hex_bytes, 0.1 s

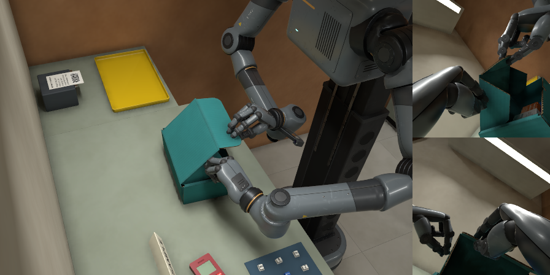R 118 793 821, -82 29 -50, -28 -96 -10, 1, tips 18 37 123, 24 53 125, 6 55 125, -14 43 56. L 60 840 734, -57 57 59, 40 82 -41, 0, tips 16 -44 122, 24 -51 125, 6 -49 123, -14 -43 56. Base. Camera 979, 4 70 71, 100 -5 0

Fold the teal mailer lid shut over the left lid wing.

8027977F5800800800FFF8098457E68007EE7FC8007F27F87FF7FF80E800800800800800800FFF80C7DA7E97FF80E7F58008117F1800800800800800800
